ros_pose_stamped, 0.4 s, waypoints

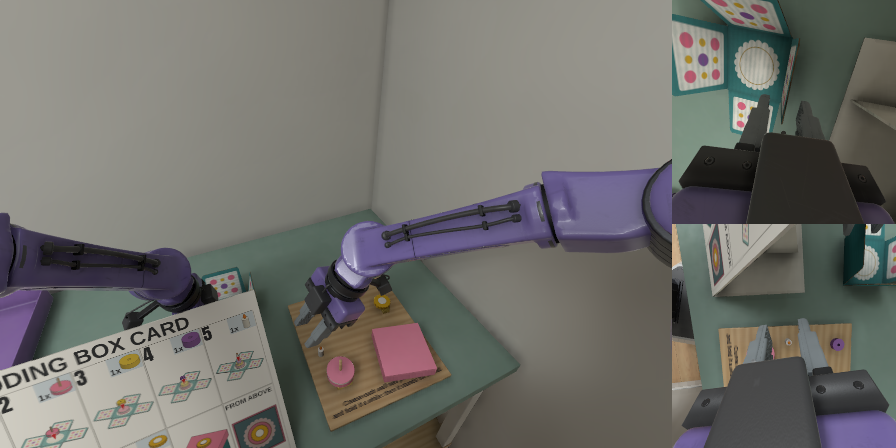R 467 -12 152, 1 48 -88, 91 36 21, 34. L 566 191 81, 25 -12 -96, -95 -23 -21, 35. Base. Camera 136 -13 641, 79 -12 -61, -15 -99 0
right_pose: {position: {x: 0.4666, y: -0.0124, z: 0.1516}, orientation: {x: -0.524, y: -0.814, z: -0.212, w: 0.130}}
right_gripper: {position: 0.0338}
left_pose: {position: {x: 0.5655, y: 0.1914, z: 0.0809}, orientation: {x: -0.772, y: 0.621, z: -0.135, w: 0.031}}
left_gripper: {position: 0.0345}
base: {forward: 0.0000, left: 0.0000, turn_left: 0.000}

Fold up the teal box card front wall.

right_pose: {position: {x: 0.4676, y: -0.0114, z: 0.1513}, orientation: {x: -0.524, y: -0.815, z: -0.212, w: 0.129}}
right_gripper: {position: 0.0342}
left_pose: {position: {x: 0.5554, y: 0.1963, z: 0.1214}, orientation: {x: -0.772, y: 0.621, z: -0.133, w: 0.030}}
